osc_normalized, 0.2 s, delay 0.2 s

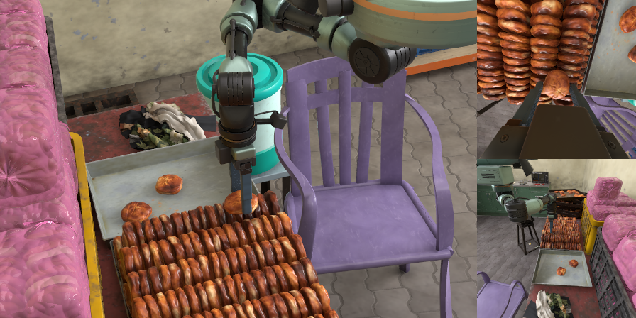R 351 22 926, 0 0 -100, 0 -100 0, 55. Camera 691 1155 1886, -23 -77 -59, -95 31 -4

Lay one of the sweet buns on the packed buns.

[-0.001, -0.001, -0.054, 0.000, 0.000, 0.000, -0.37]
